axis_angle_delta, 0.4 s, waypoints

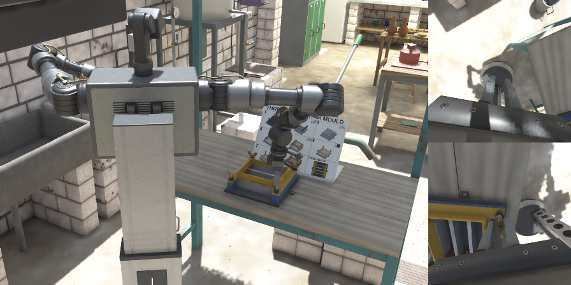R 170 -514 973, 0 0 -100, -96 28 0, 21. L 398 199 1075, 0 0 -100, 31 -95 0, 20. Base. Camera -1426 -82 1933, 90 -10 -43, -10 -99 1

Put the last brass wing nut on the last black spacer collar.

right position: -0.2 -0.4 -0.3; rotation: -0.11 0.14 -0.98 0.7; gripper: 0.0
left position: 0.1 0.0 0.0
base: 0.0 0.0 0.0
